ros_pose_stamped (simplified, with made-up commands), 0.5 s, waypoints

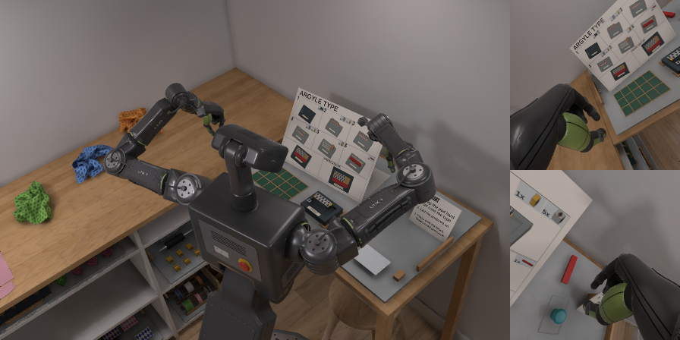R 597 -178 197, -19 -10 -98, 92 -36 -14, 11, tips 15 29 124, 16 65 125, 6 43 74, -10 40 66, -21 39 59. L 342 395 316, 0 -1 -100, -96 26 -1, 5, tips 15 -32 124, 16 -62 126, 6 -43 74, -10 -40 66, -21 -39 60. Base. Camera -663 -673 1438, 55 50 -67, 59 -80 -11
right_pose: {position: {x: 0.5970, y: -0.1784, z: 0.1975}, orientation: {x: -0.817, y: -0.566, z: 0.107, w: 0.012}}
right_gripper: {position: 0.0105}
right_thumb: {thumb_x: 0.0154, thumb_y: 0.0287, thumb_z: 0.1240}
right_index: {index_x: 0.0156, index_y: 0.0653, index_z: 0.1254}
right_middle: {middle_x: 0.0065, middle_y: 0.0433, middle_z: 0.0738}
right_ring: {ring_x: -0.0103, ring_y: 0.0405, ring_z: 0.0659}
right_little: {little_x: -0.0213, little_y: 0.0394, little_z: 0.0592}
left_pose: {position: {x: 0.3419, y: 0.3954, z: 0.3160}, orientation: {x: 0.607, y: -0.795, z: 0.004, w: 0.000}}
left_gripper: {position: 0.0053}
left_thumb: {thumb_x: 0.0150, thumb_y: -0.0323, thumb_z: 0.1245}
left_index: {index_x: 0.0160, index_y: -0.0618, index_z: 0.1260}
left_middle: {middle_x: 0.0064, middle_y: -0.0433, middle_z: 0.0743}
left_ring: {ring_x: -0.0095, ring_y: -0.0401, ring_z: 0.0657}
left_little: {little_x: -0.0211, little_y: -0.0388, little_z: 0.0597}
base: {forward: 0.0000, left: 0.0000, turn_left: 0.000}

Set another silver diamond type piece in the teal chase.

right_pose: {position: {x: 0.6395, y: -0.3116, z: 0.1677}, orientation: {x: -0.826, y: -0.558, z: 0.072, w: 0.027}}
right_gripper: {position: 0.0101}
right_thumb: {thumb_x: 0.0153, thumb_y: 0.0287, thumb_z: 0.1239}
right_index: {index_x: 0.0146, index_y: 0.0644, index_z: 0.1260}
right_middle: {middle_x: 0.0058, middle_y: 0.0432, middle_z: 0.0736}
right_ring: {ring_x: -0.0104, ring_y: 0.0407, ring_z: 0.0660}
right_little: {little_x: -0.0209, little_y: 0.0394, little_z: 0.0592}
left_pose: {position: {x: 0.3419, y: 0.3956, z: 0.3160}, orientation: {x: 0.607, y: -0.795, z: 0.004, w: 0.000}}
left_gripper: {position: 0.0050}
left_thumb: {thumb_x: 0.0149, thumb_y: -0.0326, thumb_z: 0.1244}
left_index: {index_x: 0.0159, index_y: -0.0618, index_z: 0.1259}
left_middle: {middle_x: 0.0064, middle_y: -0.0433, middle_z: 0.0744}
left_ring: {ring_x: -0.0096, ring_y: -0.0401, ring_z: 0.0649}
left_little: {little_x: -0.0209, little_y: -0.0388, little_z: 0.0598}
base: {forward: 0.0000, left: 0.0002, turn_left: 0.000}
